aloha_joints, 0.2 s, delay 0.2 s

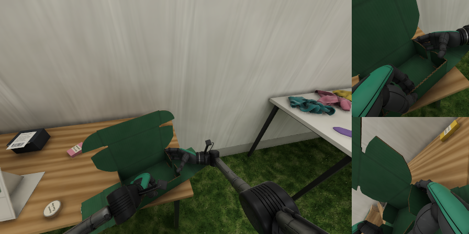R joints 38 3 -19 25 107 -79 -23, 464 18 842, -54 84 2, 83 53 -15, 96, tips 23 -26 115, 22 119 116, 4 120 117, -13 121 113, -27 111 98. L joints 6 42 -49 129 1 -72 82, 334 72 841, -1 -32 -95, -97 -22 8, 0, tips 18 -39 123, 22 -52 124, 6 -49 124, -12 -44 120, -27 -50 109. Torso joints 329. Base. Head -2 36. Camera 105 -3 1398, 78 -3 -62, -3 -100 0
[0.097, 0.739, -0.855, 2.257, 0.024, -1.251, 1.430, 0.00, 0.018, -0.039, 0.123, 0.022, -0.052, 0.124, 0.006, -0.049, 0.124, -0.012, -0.044, 0.120, -0.027, -0.050, 0.109, 0.661, 0.046, -0.329, 0.444, 1.863, -1.373, -0.396, 1.00, 0.023, -0.026, 0.115, 0.022, 0.119, 0.116, 0.004, 0.120, 0.117, -0.013, 0.121, 0.113, -0.027, 0.111, 0.098, 0.329, 0.000, 0.000, 0.000, -0.034, 0.628]

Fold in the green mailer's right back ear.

[0.100, 0.729, -0.864, 2.228, 0.028, -1.243, 1.425, 0.00, 0.020, -0.071, 0.105, 0.019, -0.034, 0.115, 0.005, -0.041, 0.120, -0.012, -0.043, 0.119, -0.027, -0.050, 0.109, 0.770, 0.005, -0.306, 0.193, 1.886, -1.442, -0.554, 1.00, 0.015, -0.025, 0.115, 0.021, 0.118, 0.117, 0.004, 0.119, 0.117, -0.013, 0.120, 0.113, -0.028, 0.111, 0.098, 0.328, 0.000, 0.000, 0.000, -0.034, 0.628]
